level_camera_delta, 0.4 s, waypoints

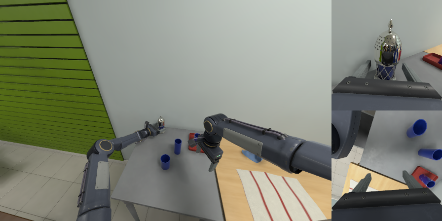R 186 491 311, 0 100 0, -34 0 94, 90. L -47 656 731, 71 18 69, 70 0 -72, 90. Camera 719, 0 56 83, 100 0 0

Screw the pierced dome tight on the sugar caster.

R500500500499501500500 L461477460501500500500
